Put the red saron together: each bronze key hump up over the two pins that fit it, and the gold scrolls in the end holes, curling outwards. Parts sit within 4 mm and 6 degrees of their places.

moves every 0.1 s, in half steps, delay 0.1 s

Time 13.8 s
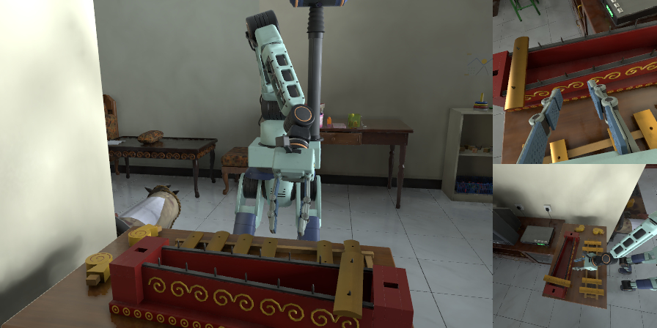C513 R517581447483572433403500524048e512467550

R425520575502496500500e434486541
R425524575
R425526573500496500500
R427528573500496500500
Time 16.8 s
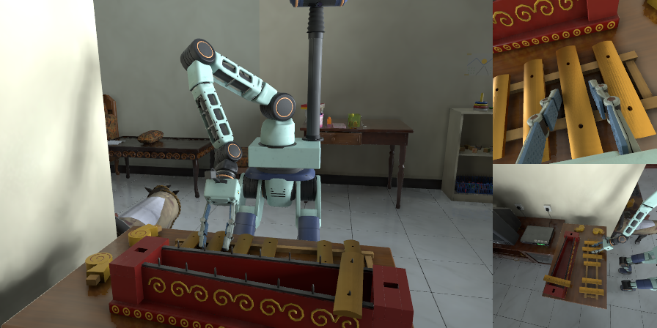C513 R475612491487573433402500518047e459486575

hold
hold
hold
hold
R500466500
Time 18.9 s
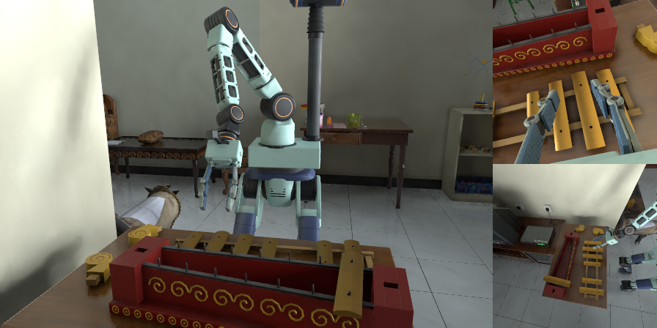C513 R476584491487573433402500519059e479460585

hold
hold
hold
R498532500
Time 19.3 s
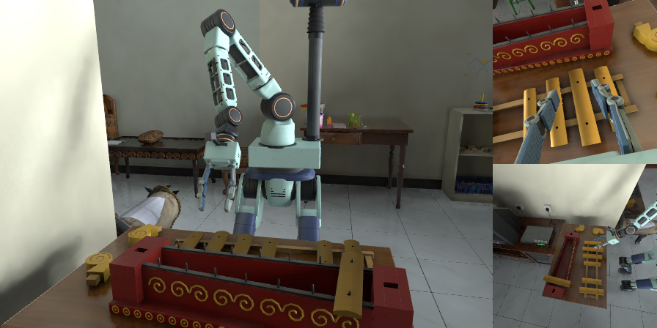C513 R476585493487573433402500518059e475461588

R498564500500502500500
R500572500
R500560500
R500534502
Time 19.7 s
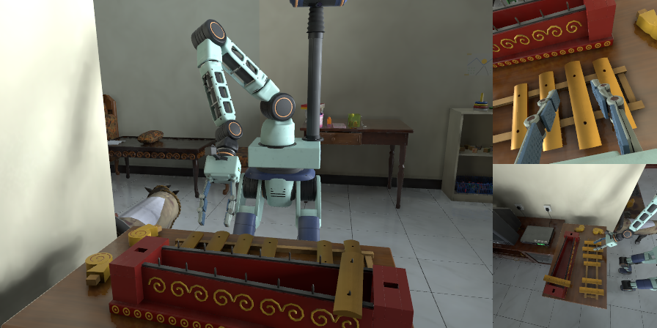C513 R475597493487573433402500519059e468470583

R500510500
hold
R500500500
R500504500
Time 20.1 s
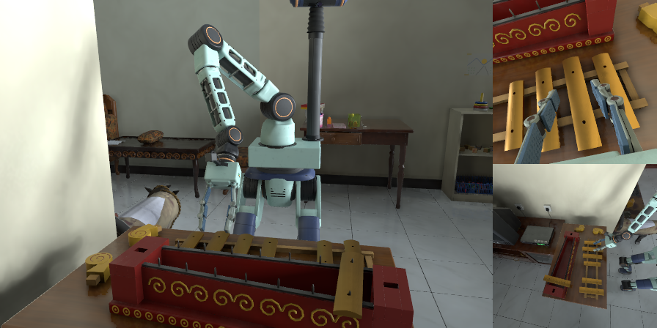C513 R475600493487573433402500519059e465474581

R498518494
R498532490
R500540490
R500538494
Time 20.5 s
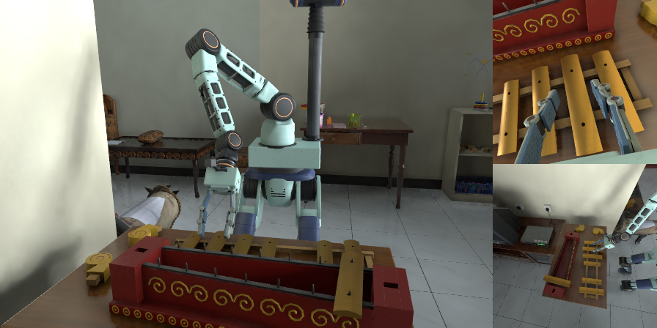C513 R475605491487573433402500519059e463477579

R498534496e489530480
R500530500e491526484
R502518500
hold
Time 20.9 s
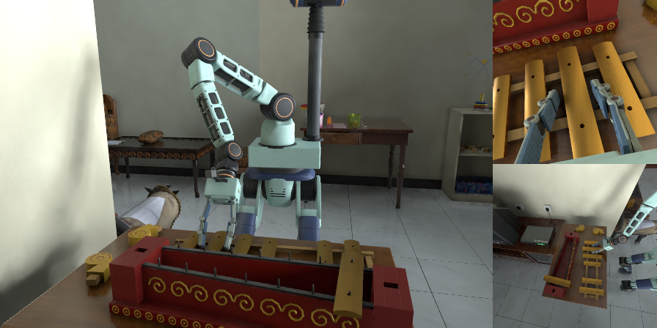C513 R475612491487573433402500519059e460485575

hold
hold
R500500500500500500461
hold
hold
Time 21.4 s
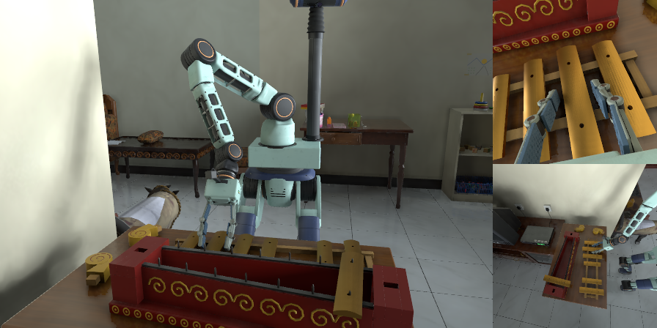C513 R475612491487573433402500519058e459485575

hold
hold
hold
hold
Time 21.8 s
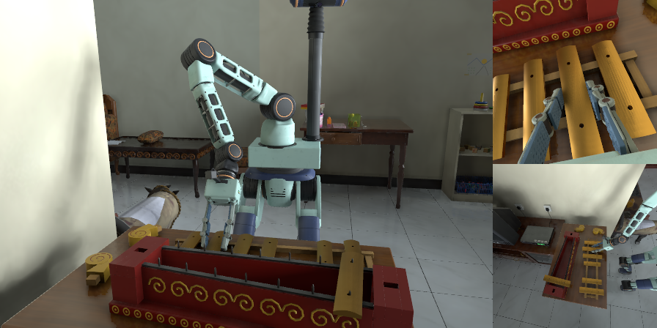C513 R475612491487573433402500519042e459485575

hold
R500466500
R500430500
R500398496
R506388494
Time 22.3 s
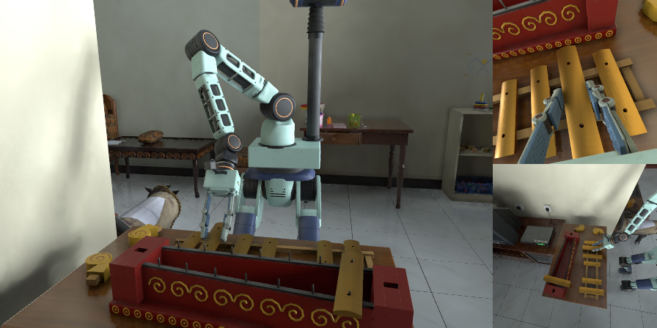C513 R475603491487574434402500519042e463478577

R515388479
R528400465498502500500
R543434440
R557464421498504502500
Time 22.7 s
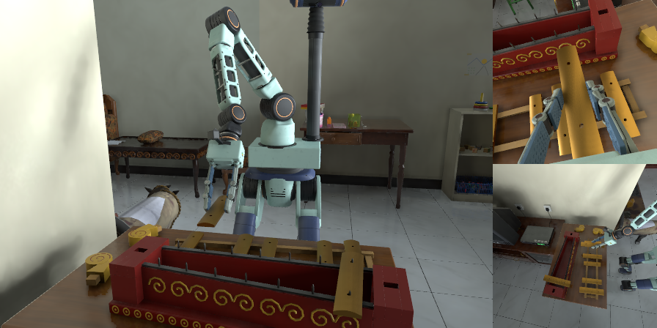C513 R479581485487574434402500520042e480460583

R564488413
R566496411498504500500
R564500413
R564498413498504500500
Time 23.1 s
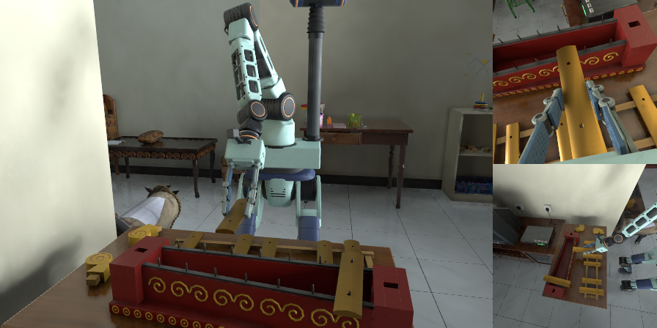C513 R493579466485574434403500523042e495459568

R564498413e577522433
R566498413498504502500e583526436
R564500413e580532442
R562498413498504500500e572540447
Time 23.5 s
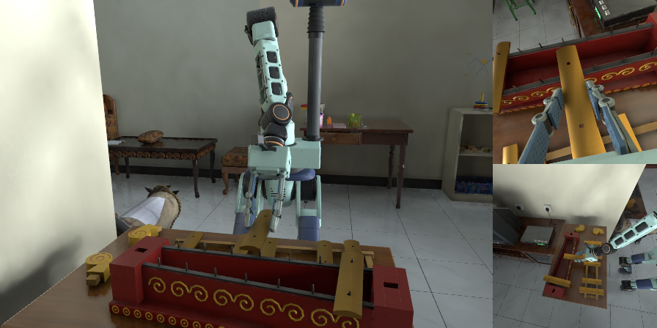C513 R507580446483574435403500526042e512463554

R562496411498504500500e548546450
R562496411498504500500
R560496411498504500500
R554496418498504500500
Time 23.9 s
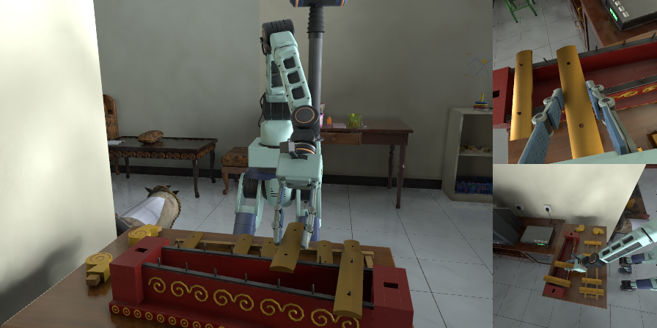C513 R521580427481574435404500529042e523473542

R547496430
R532496447
R513494471496500500500
hold
